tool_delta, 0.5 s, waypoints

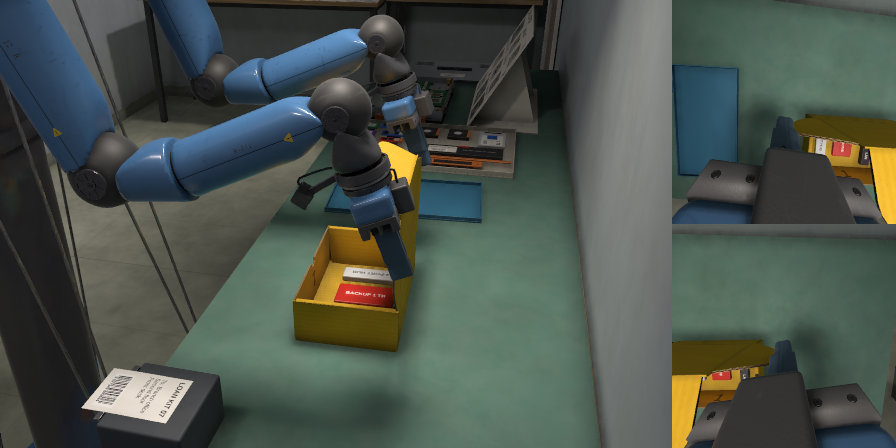R 75 465 746, 33 94 -7, -5 -5 -100, 0. L 145 466 1114, 33 94 -7, -31 5 -95, 0. Base. Camera 657, -1 47 88, 100 2 0

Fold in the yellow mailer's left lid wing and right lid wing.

R481487493 L480513492500500499501 B500500500
